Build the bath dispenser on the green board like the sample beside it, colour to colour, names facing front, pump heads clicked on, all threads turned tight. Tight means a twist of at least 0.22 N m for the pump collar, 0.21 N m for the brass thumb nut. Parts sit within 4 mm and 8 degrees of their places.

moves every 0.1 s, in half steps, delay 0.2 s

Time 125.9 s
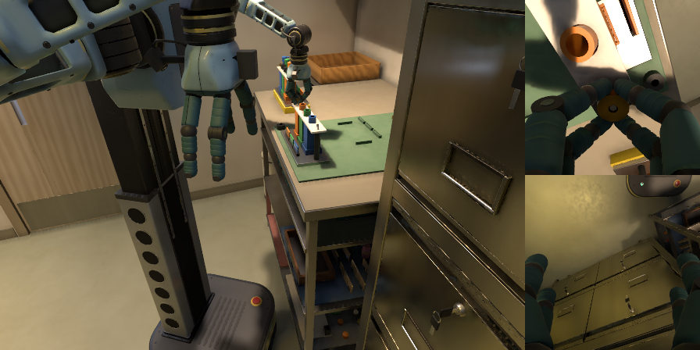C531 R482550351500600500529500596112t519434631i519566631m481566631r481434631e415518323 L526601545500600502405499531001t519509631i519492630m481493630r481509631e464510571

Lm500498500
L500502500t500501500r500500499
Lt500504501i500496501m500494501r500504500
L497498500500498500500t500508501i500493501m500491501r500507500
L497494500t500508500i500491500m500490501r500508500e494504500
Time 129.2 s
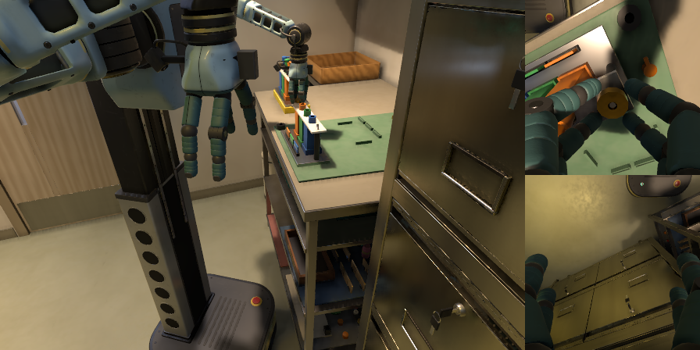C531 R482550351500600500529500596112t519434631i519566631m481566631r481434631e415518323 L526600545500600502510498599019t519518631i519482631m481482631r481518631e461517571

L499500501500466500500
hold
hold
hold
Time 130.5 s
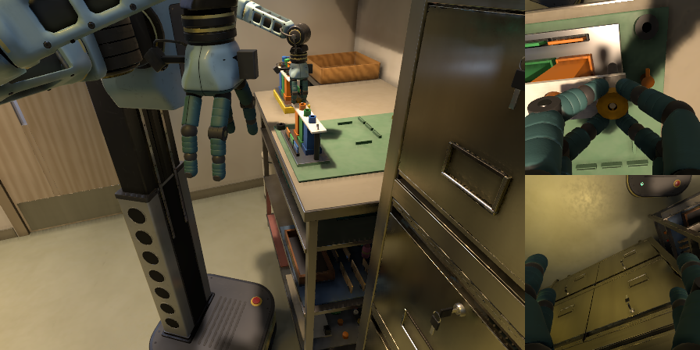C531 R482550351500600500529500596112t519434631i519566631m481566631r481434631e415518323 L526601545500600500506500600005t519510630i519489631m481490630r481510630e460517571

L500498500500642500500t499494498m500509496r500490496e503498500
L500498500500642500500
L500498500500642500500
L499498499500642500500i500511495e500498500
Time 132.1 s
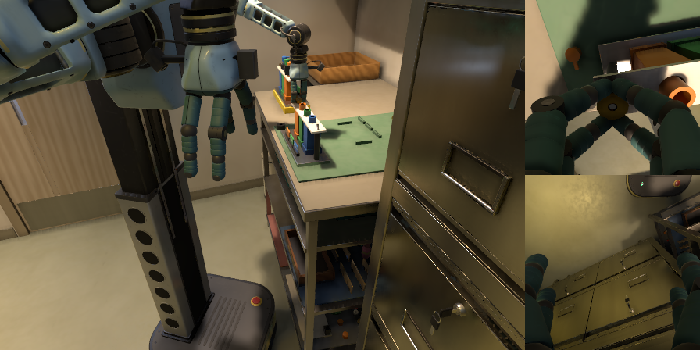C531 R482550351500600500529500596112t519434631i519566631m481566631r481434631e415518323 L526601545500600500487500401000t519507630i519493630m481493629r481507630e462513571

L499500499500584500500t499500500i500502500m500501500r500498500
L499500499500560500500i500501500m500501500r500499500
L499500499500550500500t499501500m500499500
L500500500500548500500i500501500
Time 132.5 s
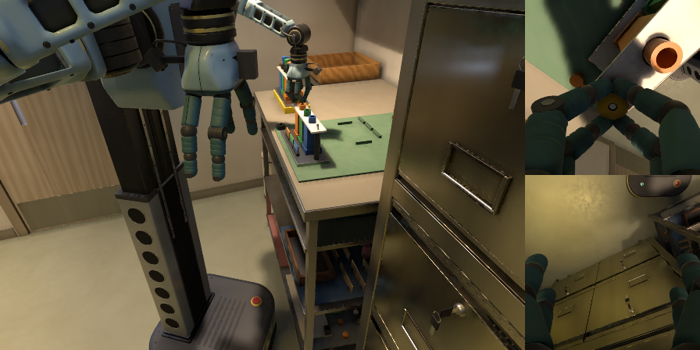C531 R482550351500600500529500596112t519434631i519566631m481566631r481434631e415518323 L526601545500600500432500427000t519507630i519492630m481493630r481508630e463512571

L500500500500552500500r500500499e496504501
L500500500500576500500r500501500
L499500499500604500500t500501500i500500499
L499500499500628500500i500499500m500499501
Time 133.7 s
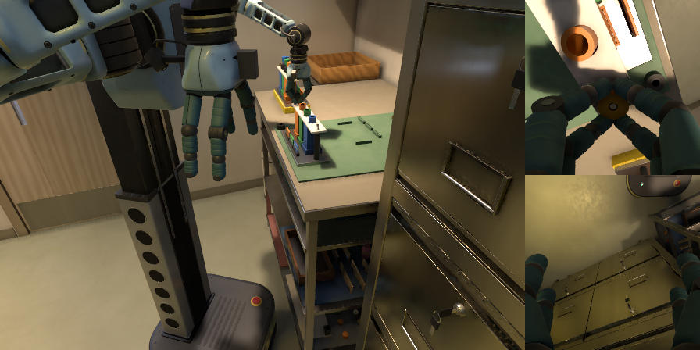C531 R482550351500600500529500596112t519434631i519566631m481566631r481434631e415518323 L526601545500600500405500530000t519508631i519492631m481493630r481509631e463511571

L499500501t500504500i500496500m500495500r500503500
L499498501t500508501i500492501m500491501r500507501
L499492501t500509501i500491501m500490501r500509501
L497490500500476500500t500508501i500492501m500492501r500509501
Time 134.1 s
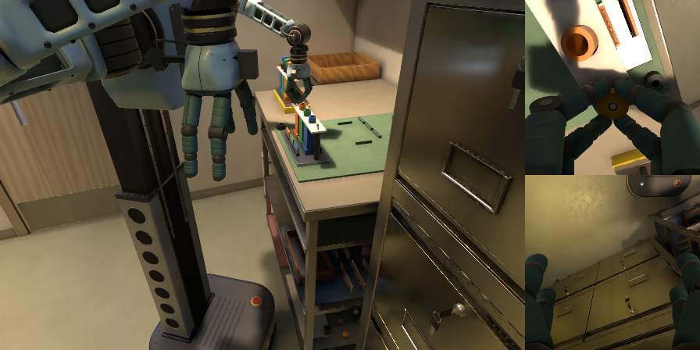C531 R482550351500600500529500596112t519434631i519566631m481566631r481434631e415518323 L526601545500600500404500530003t519510630i519490630m481491630r481509630e463511571

L497492500500432500500t500503500i500496500m500496500r500505500
L497496500500392500500r500502500e493504502
L497498500500368500500
L500500500500360500500
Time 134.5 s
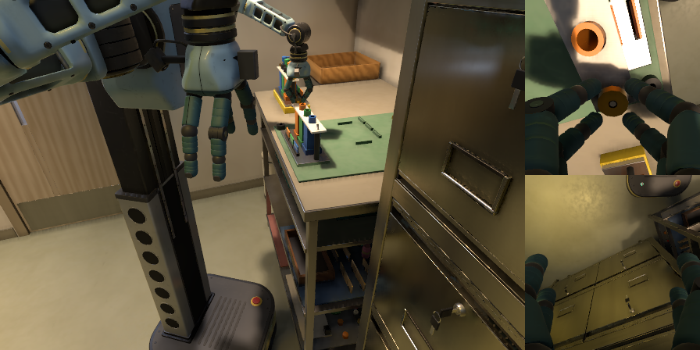C531 R482550351500600500529500596112t519434631i519566631m481566631r481434631e415518323 L526600545500600500400500510020t519518631i519482631m481482631r481518631e462511571

L499500501500358500500e500506500
L500500500500358500500r500499500
L499498499501358499500
L497498500501358499500e497506500
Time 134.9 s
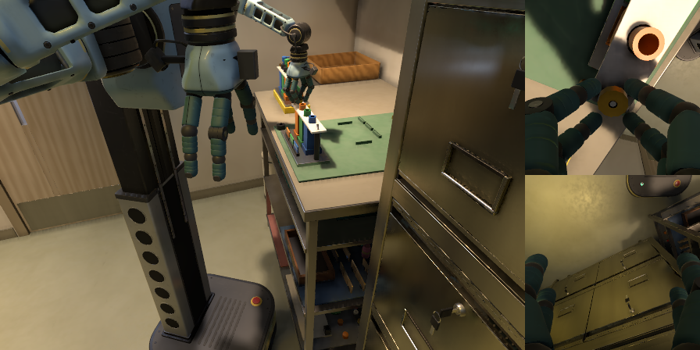C531 R482550351500600500529500596112t519434631i519566631m481566631r481434631e415518323 L526600545499600500430500429019t519518631i519482631m481482631r481518631e462512571

L497498500501358499500
L497500500500358500500
L497500500500358500500e493508502
L499500499500358500500
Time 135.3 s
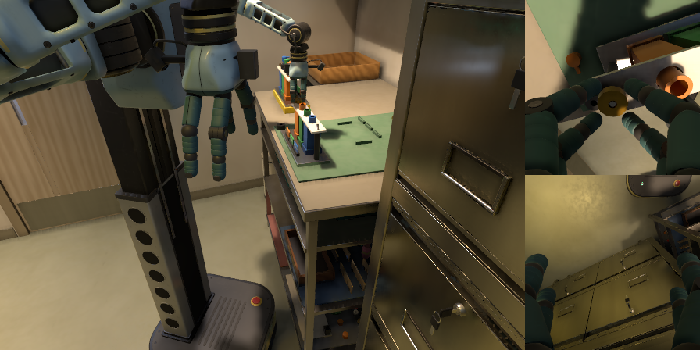C531 R482550351500600500529500596112t519434631i519566631m481566631r481434631e415518323 L526600545500600500493500400019t519518631i519482631m481482631r481517631e462513571

L500498500500358500500
L499500501500358500500e497506500
L499500501500358500500
L497500500500358500500
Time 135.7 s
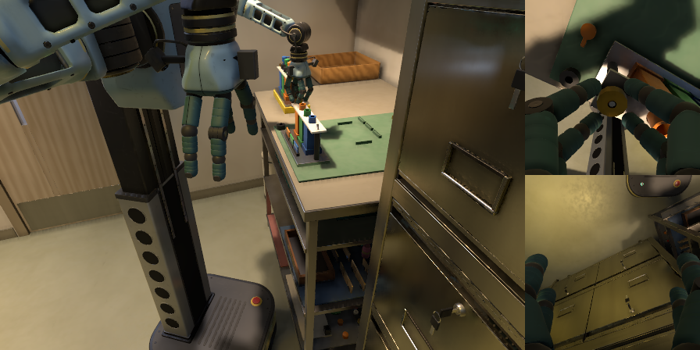C531 R482550351500600500529500596112t519434631i519566631m481566631r481434631e415518323 L526600545500600500574500433019t519518631i519482631m481482631r481517631e461514571

L497498500500358500500e494510500
L499498499500358500500
L499498499500358500500
L499500499500358500500
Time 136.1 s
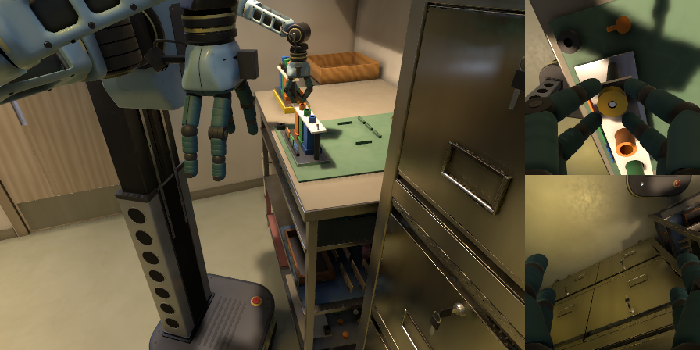C531 R482550351500600500529500596112t519434631i519566631m481566631r481434631e415518323 L526600545500600499600500508019t519518631i519482631m481482631r481517631e460515571

L499500499500356500500e497510500
L499500501500356500500
L499500501500358500500
L499500501500358500500
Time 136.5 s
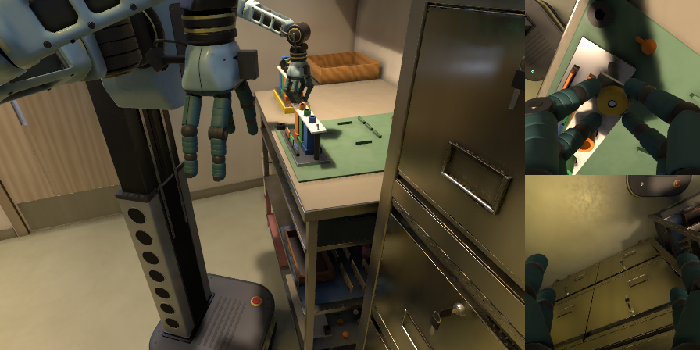C531 R482550351500600500529500596112t519434631i519566631m481566631r481434631e415518323 L526600545500600500570500571019t519518631i519482631m481482631r481517631e460515571

L497500500500358500500e497508500
L499498499500382500500
L499498499500426500500
L499498499500466500500
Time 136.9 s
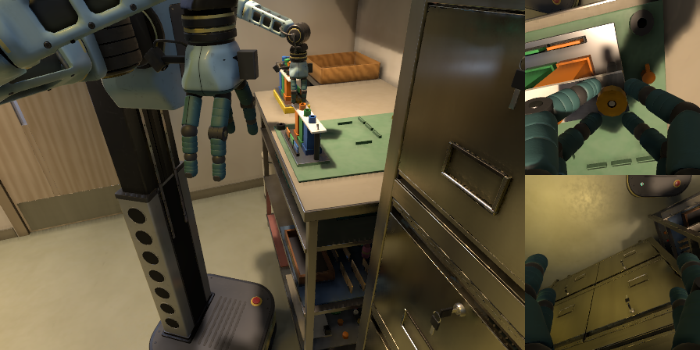C531 R482550351500600500529500596112t519434631i519566631m481566631r481434631e415518323 L526600545500600500497500600019t519518631i519482631m481482631r481517631e460516571

hold
L499500501
L499500501
Lt500495500i500505500m500504500r500494500
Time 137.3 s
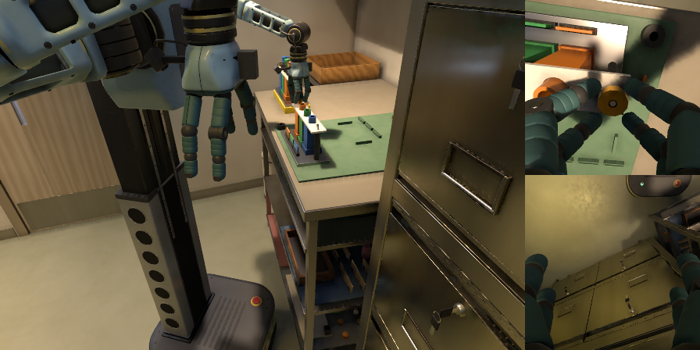C531 R482550351500600500529500596112t519434631i519566631m481566631r481434631e415518323 L526600545500600500474500597019t519518631i519482631m481482631r481517631e459517571

L497502500
L499504499t500495500m500504500
L499506499t500495500i500505500m500504500r500496500
L500506500500508500500m500504500
L499504501500546500500t500499499i500501499m500501500r500498499
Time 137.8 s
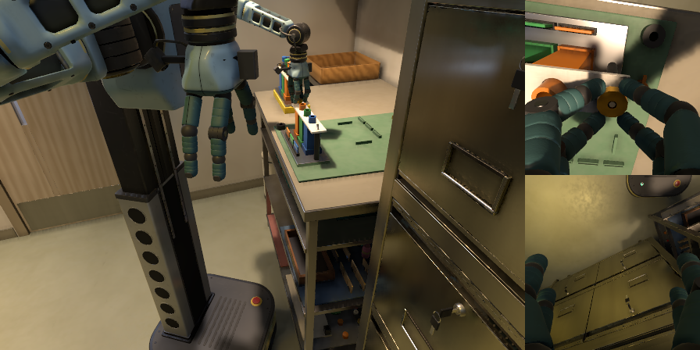C531 R482550351500600500529500596112t519434631i519566631m481566631r481434631e415518323 L526600545500600500474500597010t519513631i519487631m481486631r481512631e460517571

L499502501500588500500t500496498i500506498m500506498r500493497e503496500
L499502501500622500500t500495498i500508497m500507497r500491496
L500500500500636500500t500494498i500509497m500508497r500490496e503498500
L499500499500642500500i500510496m500508497r500489496
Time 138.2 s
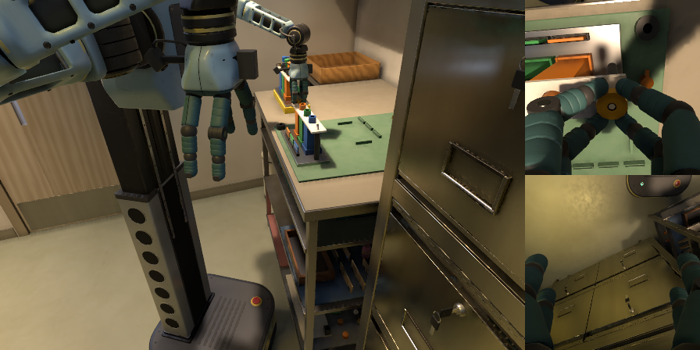C531 R482550351500600500529500596112t519434631i519566631m481566631r481434631e415518323 L526601545500600500512500599004t519509630i519490631m481489630r481509631e460516571

L499500499500642500500t499494498i500511495m500510496r500488495
L499500499500642500500t499494497i500513494m500511495r500487494e503496500
L497500500500642500500t499493497m500511495r500487494
L497500500500642500500
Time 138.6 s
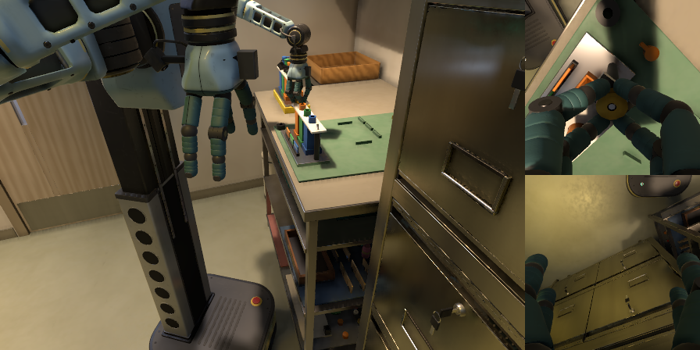C531 R482550351500600500529500596112t519434631i519566631m481566631r481434631e415518323 L526601545500600500573500568002t519508630i519490630m481490630r481508630e461515571

L497498500500644500500e503494500
L497500500500644500500
L499500501500642500500
L497500500500642500500e503496500
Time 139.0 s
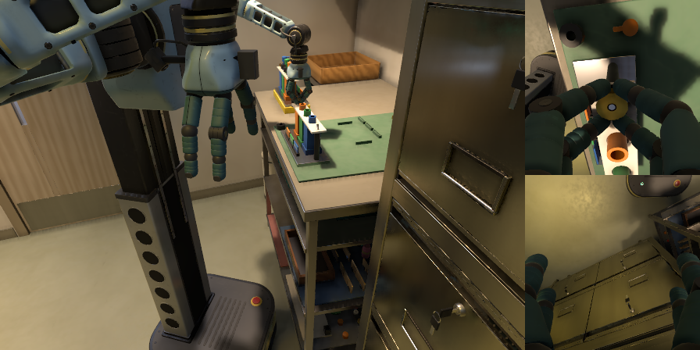C531 R482550351500600500529500596112t519434631i519566631m481566631r481434631e415519323 L526601545500600500600500493001t519508630i519491630m481491630r481508630e461514571

L499498501500642500500
L499498501499642499500
L499500501499642499500e497496500
L499500501499642499500
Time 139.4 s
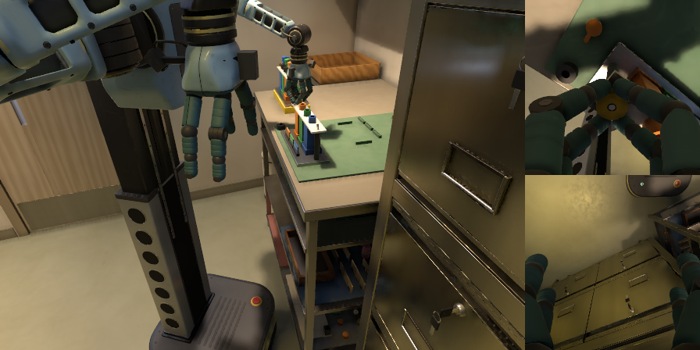C531 R482550351500600500529500596112t519434631i519566631m481566631r481434631e415518323 L526601545499600500564501423001t519508630i519491630m481491630r481508630e462514571

L499500501500642500500
L499500501500642500500e503496500
L499500501500642500500
L499500501500644500500
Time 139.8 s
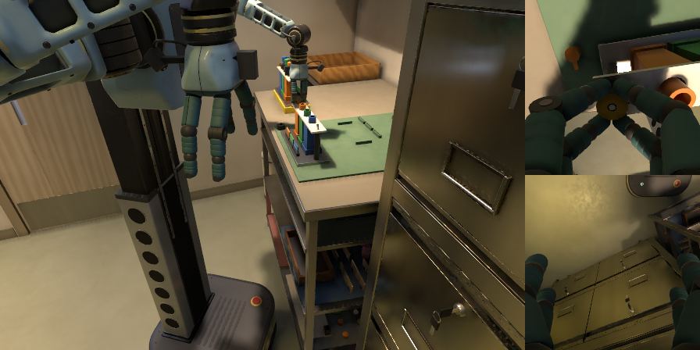C531 R482550351500600500529500596112t519434631i519566631m481566631r481434631e415518323 L526601545500600500489500401001t519508630i519491630m481491630r481508630e462513571

L499500501500644500500e500498500
L500500500500642500500
L500500500499642499500
L500500500500642500500
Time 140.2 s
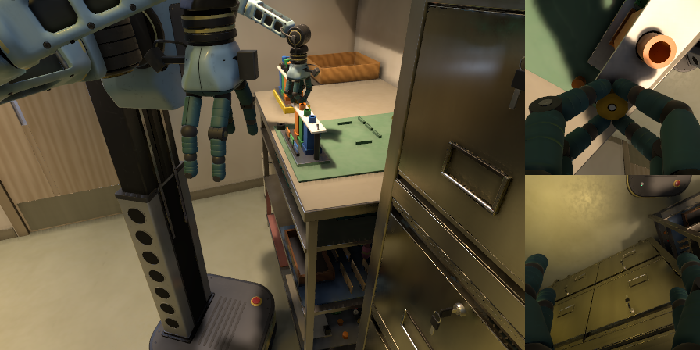C531 R482550351500600500529500596112t519434631i519566631m481566631r481434631e415518323 L526601545500600500420500440001t519508630i519491630m481491630r481508630e463512571

L500500500500636500500e503496500
L500500500500598500500
hold
hold
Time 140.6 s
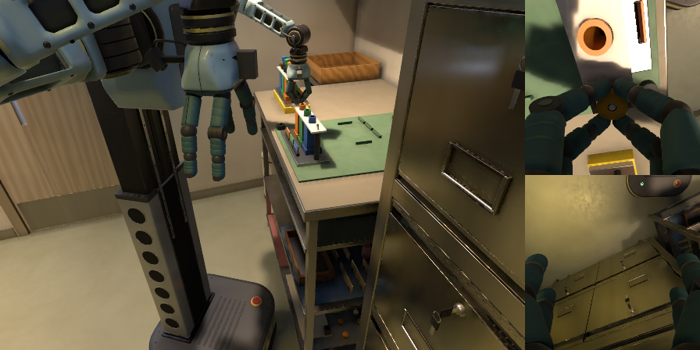C531 R482550351500600500529500596112t519434631i519566631m481566631r481434631e415518323 L526601545500600500401500515001t519508630i519491630m481491630r481508630e463511571

L500498500500504500500
hold
Lt500496498i500507496m500506497r500492496
Lt500497499i500506497m500505498r500493497
Lt500502500i500500499m500500499r500500499
L500496500t499507501i500494501m500494501r500507500
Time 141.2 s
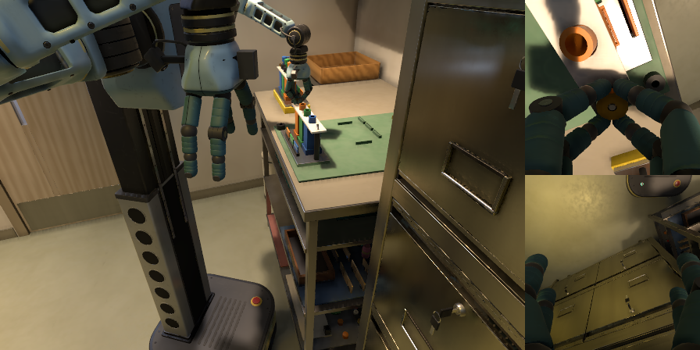C531 R482550351500600500529500596112t519434631i519566631m481566631r481434631e415518323 L526601545500600500404500529002t519509630i519491630m481490630r481508630e463511571

L500492500t499509501i500492501m500492501r500509501
L500490500500476500500t499508501i500492501m500492501r500509501
L497492500500434500500m500495501
L497496500500392500500t500501500i500498500m500498500r500502500e497508500
L497498500500368500500
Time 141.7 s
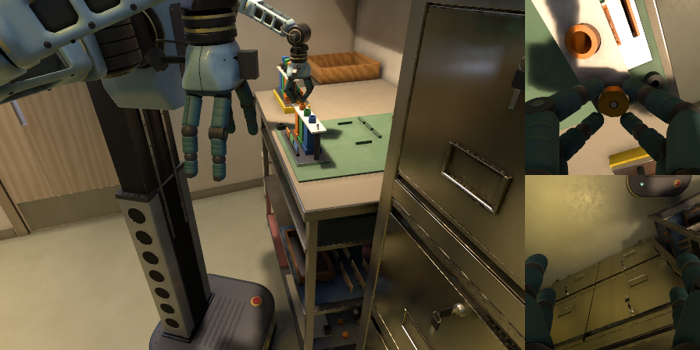C531 R482550351500600500529500596112t519434631i519566631m481566631r481434631e415518323 L526600545500600500403500523018t518518631i519483631m481483631r481517631e463511571

L499500499500362500500
L497500500500360500500
L497500500500358500500e497508500
L497500500500358500500
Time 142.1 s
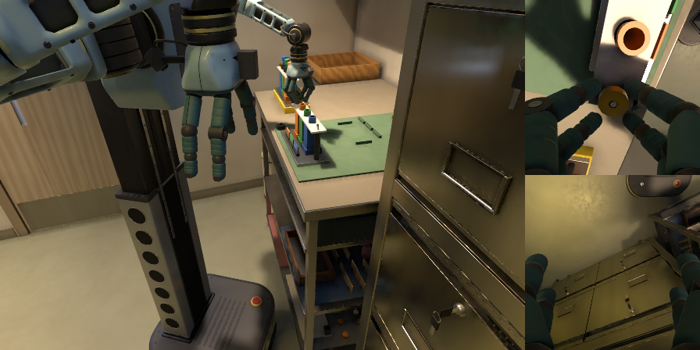C531 R482550351500600500529500596112t519434631i519566631m481566631r481434631e415518323 L526600545500600500412500453019t518518631i519482631m481482631r481518631e462511571

L497500500500358500500
L499498499501358499500
L500498500501358499500e500506500
L500498500501358499500
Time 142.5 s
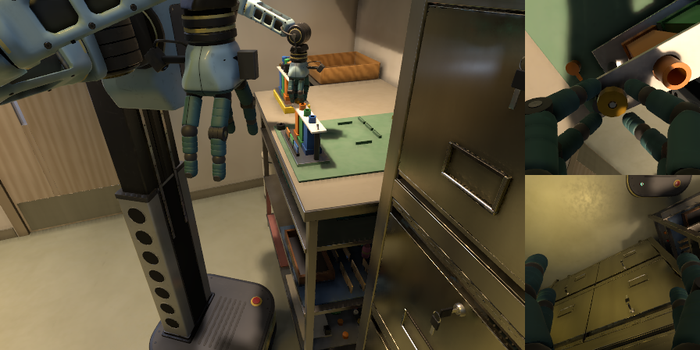C531 R482550351500600500529500596112t519434631i519566631m481566631r481434631e415518323 L526600545499600500473500404019t518518631i519482631m481482631r481518631e462512571

L499500501500360500500
L497500500500360500500e493508502
L497500500500358500500
L499500499500358500500
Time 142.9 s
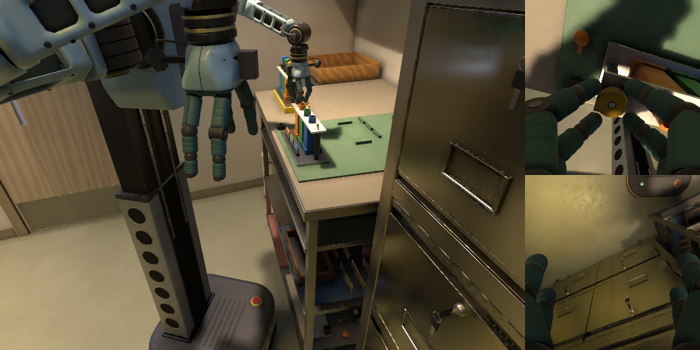C531 R482550351500600500529500596112t519434631i519566631m481566631r481434631e415518323 L526600545500600500551500414019t518518631i519482631m481482631r481518631e462513571

L497500500500358500500e497508500
L497500500500358500500
L499498501500358500500
L500498500500358500500e500506500
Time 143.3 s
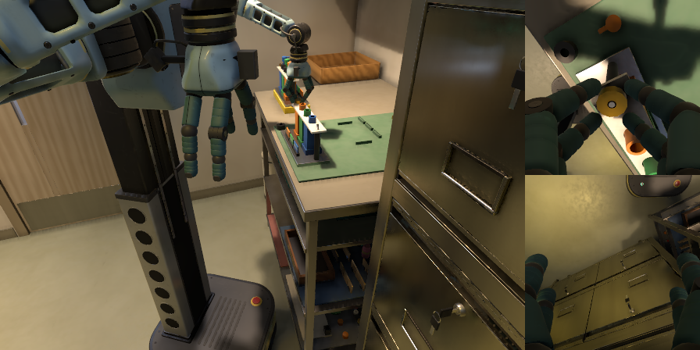C531 R482550351500600500529500596112t519434631i519566631m481566631r481434631e415518323 L526600545500600500599500487019t518518631i519482631m481482631r481518631e461514571

L500498500500360500500
L499500499500360500500e497512500
L497500500500358500500
L497500500500358500500
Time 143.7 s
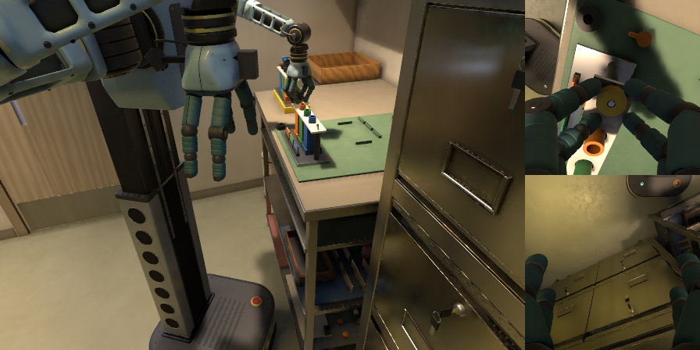C531 R482550351500600500529500596112t519434631i519566631m481566631r481434631e415518323 L526600545500600500584500554019t518518631i519482631m481482631r481518631e461515571

L497498500500358500500e497506500
L499498499500358500500
L499498499500382500500
L499500501500426500500
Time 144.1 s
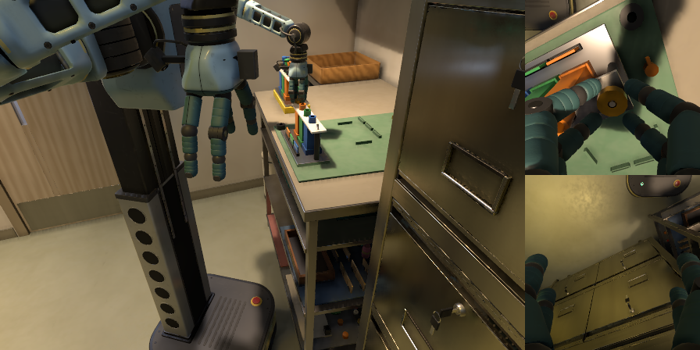C531 R482550351500600500529500596112t519434631i519566631m481566631r481434631e415518323 L526600545500600500519500598019t518518631i519482631m481482631r481518631e460516571

L499500501
hold
hold
L499500499500500500500
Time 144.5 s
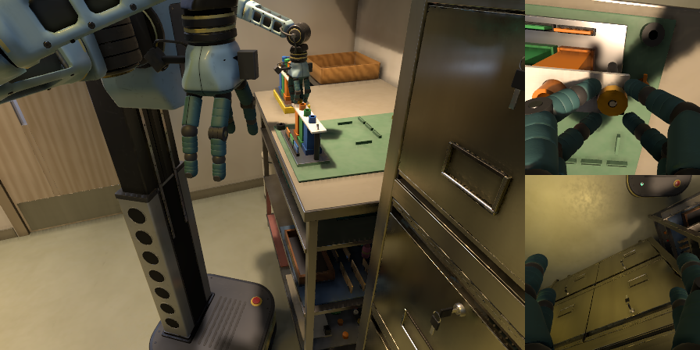C531 R482550351500600500529500596112t519434631i519566631m481566631r481434631e415518323 L526600545500600500477500597019t518518631i519482631m481482631r481518631e460516571

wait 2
L499502501t500495500i500504500m500504500r500495500
L499504501
L497506500t500495500i500504500r500495500
L497506500500508500500t500495500i500504500m500504500r500495500
L497504500500544500500i500504500m500504500e500504500
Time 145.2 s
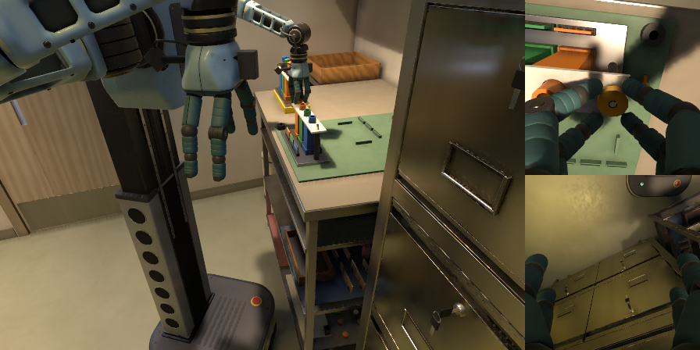C531 R482550351500600500529500596112t519434631i519566631m481566631r481434631e415518323 L526600545500600500476500597014t518515631i519484631m481484631r481515631e460516571

L500502500500588500500i500504500
L500500500500622500500t500497499i500504499m500503499r500496498
L500500500500636500500t500494498i500509497m500508497r500490496e506496500
L500500500500640500500t500491496i500513494m500512495r500485494
